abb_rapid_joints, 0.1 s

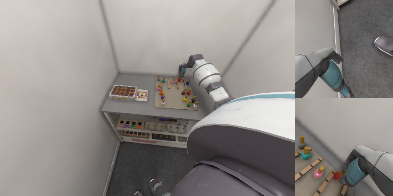R joints 25 49 10 73 40 -65 5, 646 -779 938, 0 0 -100, 91 -41 0, 15, tips 21 33 154, 23 82 155, 9 54 93. L joints -10 11 -4 49 1 -23 -5, 77 366 272, -48 25 -84, -85 9 51, 119, tips 22 14 152, 30 -130 154, 6 -130 154. Torso joints 562. Base. Head -32 49. Camera 103 -41 1540, 56 -35 -75, -52 -85 0
T_ROB_R: MoveAbsJ [24.7,49.5,10.4,73.3,40.0,-65.4,4.6], vmax, fine, tool0;
T_ROB_R: g_MoveTo 15.0;
T_ROB_R: Set_thumb [21.5,32.7,153.7];
T_ROB_R: Set_index [22.9,81.6,155.2];
T_ROB_R: Set_middle [8.5,54.5,92.8];
T_ROB_L: MoveAbsJ [-10.3,11.1,-3.7,49.3,0.7,-23.3,-5.4], vmax, fine, tool0;
T_ROB_L: g_MoveTo 119.0;
T_ROB_L: Set_thumb [21.5,13.6,151.9];
T_ROB_L: Set_index [29.9,-129.7,153.6];
T_ROB_L: Set_middle [5.8,-130.2,154.5];
Set_torso [562.4];
Set_base [0.0,0.0,0.0];
Set_head [-31.5,48.6];

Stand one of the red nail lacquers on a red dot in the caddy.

T_ROB_R: MoveAbsJ [24.6,49.1,10.3,72.7,39.8,-64.5,4.3], vmax, fine, tool0;
T_ROB_R: g_MoveTo 7.5;
T_ROB_R: Set_thumb [21.4,38.7,153.7];
T_ROB_R: Set_index [24.0,75.7,155.1];
T_ROB_R: Set_middle [8.5,54.5,93.1];
T_ROB_L: Set_index [29.9,-129.6,153.6];
T_ROB_L: Set_middle [5.8,-130.1,154.5];
Set_base [-0.1,-0.1,0.0];
